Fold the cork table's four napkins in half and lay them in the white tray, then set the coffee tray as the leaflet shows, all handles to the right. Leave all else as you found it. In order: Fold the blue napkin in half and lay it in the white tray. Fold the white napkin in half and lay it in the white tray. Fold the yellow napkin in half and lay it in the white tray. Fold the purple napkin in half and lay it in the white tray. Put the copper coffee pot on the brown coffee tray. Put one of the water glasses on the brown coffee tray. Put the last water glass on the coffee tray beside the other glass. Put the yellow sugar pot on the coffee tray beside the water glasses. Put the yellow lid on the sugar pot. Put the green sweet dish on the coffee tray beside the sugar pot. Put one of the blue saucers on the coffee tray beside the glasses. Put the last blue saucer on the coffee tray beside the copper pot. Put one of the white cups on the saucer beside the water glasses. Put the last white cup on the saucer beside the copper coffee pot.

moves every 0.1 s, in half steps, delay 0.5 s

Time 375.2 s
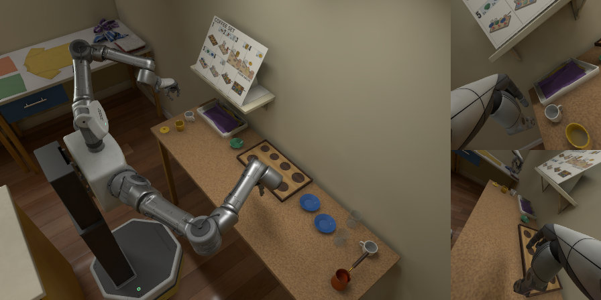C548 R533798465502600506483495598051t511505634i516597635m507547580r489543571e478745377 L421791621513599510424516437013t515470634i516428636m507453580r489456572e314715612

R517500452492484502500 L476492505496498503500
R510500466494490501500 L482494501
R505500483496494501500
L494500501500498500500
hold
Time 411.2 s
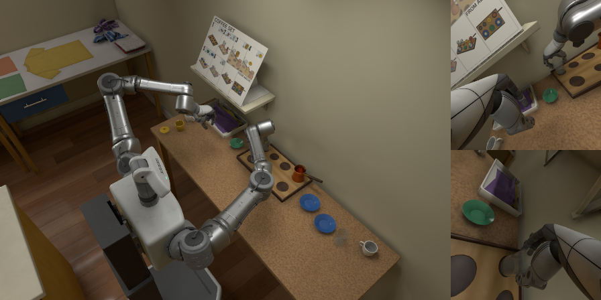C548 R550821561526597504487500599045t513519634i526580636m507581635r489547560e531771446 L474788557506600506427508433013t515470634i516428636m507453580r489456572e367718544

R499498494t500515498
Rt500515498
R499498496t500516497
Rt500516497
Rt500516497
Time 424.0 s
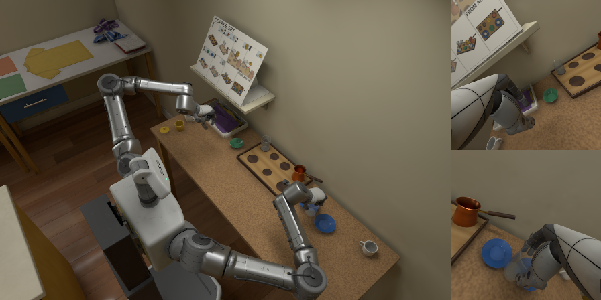C548 R592815454510599504591489541045t513518634i526579635m506580635r488546560e564776351 L474788557506600506427508432013t515470634i516428636m507453580r489456572e367719544

R455496560t498516497e495508576
R455496560500502500500t498516497e492506575
R456498557500504500500t498516497e488506576
R457498559502504500500t498516497e486504574
R457498559502502500500t498516497
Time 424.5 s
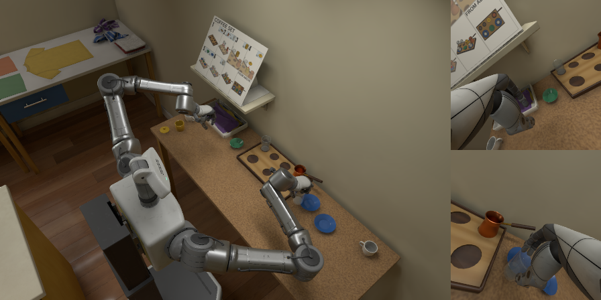C548 R580815471510599504591489539045t513518634i526579635m507580635r488546560e566780370 L474788557506600506427508432013t515470634i516428636m507453580r489456572e367719544

R456498557500502500500t498516497i500493499
R457496559t498516497
R459496561502502500500t498515497m499493498
R466498564502504500500t498515497
R476498566500504500500t498515497e469488571
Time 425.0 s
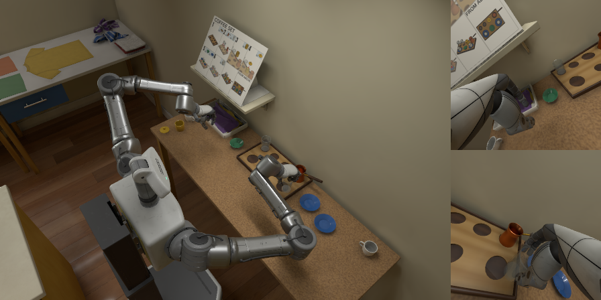C548 R569815488510599504592489537045t513518634i526579635m507580635r488546560e564781391 L474788557506600506427508432013t515470634i516428636m507453580r489456572e367718544

R489498567500504500500t498516498
R500496571502506500500t498516498
R508498572502506500500t497516498
R510498571502506498500t497516497
R511496569504506497500t497516497
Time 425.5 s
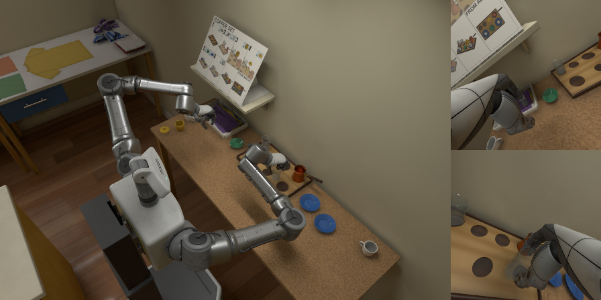C548 R558815505510599504593490534045t513518634i527579635m507581635r488546560e557782410 L474788557506600506427508432013t515470634i516428636m507453580r489456572e367719544

R511496569504506499500t497516497
R512498571502506500500t497515497
R509502566502506498500t497515497
R506508554t497516497
R507514533504502497500t497516497
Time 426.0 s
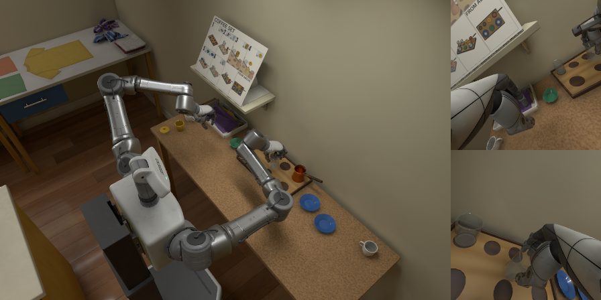C548 R558815525509600502595490529045t513518634i527579635m507581635r488546560e547779429 L474788557506600506427508432013t515470634i516428636m507453580r489456572e367718544

R504520511t497516497
R504516497t497516497
Rt497515497
R501500496t497515497
Rt497516497
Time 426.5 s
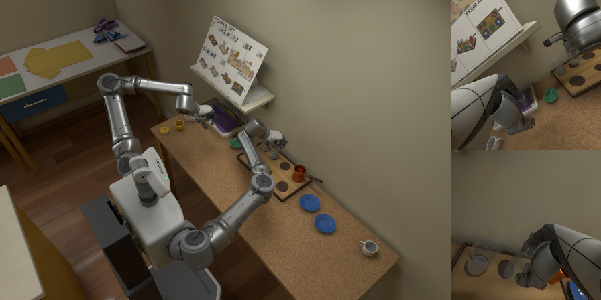C548 R561817544510600501597490524045t513518634i527579635m507581635r488546560e531775446 L474788557506600506427508432013t515470634i516428636m507453580r489456572e367718544

Rt497516498
Rt497516498
Rt497516497
Rt497516497
Rt497516497
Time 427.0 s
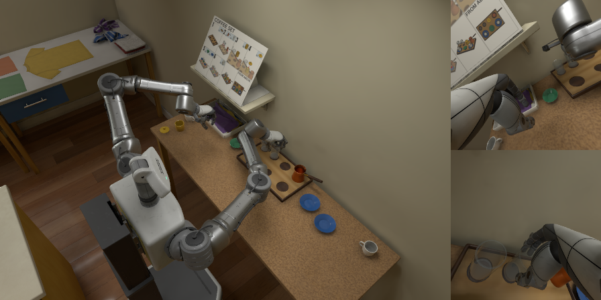C548 R561820546510599503597489524045t513518634i527579635m507580635r488546560e528776448 L474788557506600506427508433013t515470634i516428636m507453580r489456572e367718544

R498496492t497515497
R500496492t497515497
Rt497516497m500493498
Rt497516497
Rt497516497
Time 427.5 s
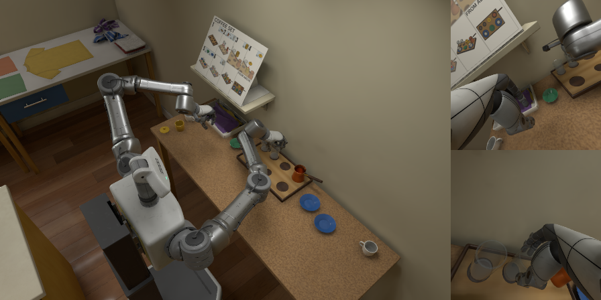C548 R561820546510599503597489524045t513518634i527579635m507581635r488546560e528777448 L474788557506600506427508432013t515470634i516428636m507453580r489456572e367718544

Rt497516497
R497498496t497515497
R500500498t497515497
R500502498t497516497
R500502498t497516497e493494505
R499502496t497516498
Rt497516498
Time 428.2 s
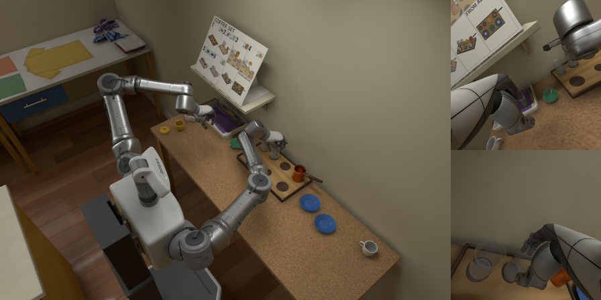C548 R562820545511599503597489524045t513518634i527579635m507581635r488546560e529777447 L474788557506600506427508433013t515470634i516428636m507453580r489456572e367718544

R499502496t497516497
R499502496t497516497
R499502496t497516497
R499500496t496515497
R499500496t496515497
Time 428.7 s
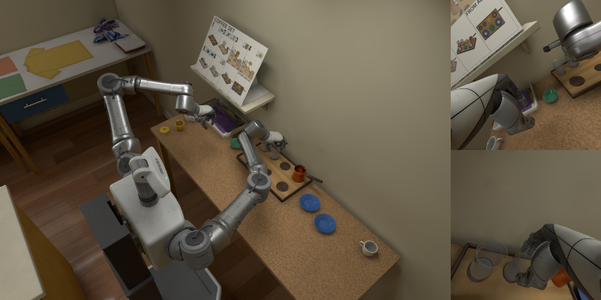C548 R562821546511599503597489524045t513518634i527579635m507580635r488546560e529776448 L474788557506600506427508432013t515470634i516428636m507453580r489456572e367718544

R499502496t496516497
Rt496516497
Rt496516497
Rt496515497
Rt496515497
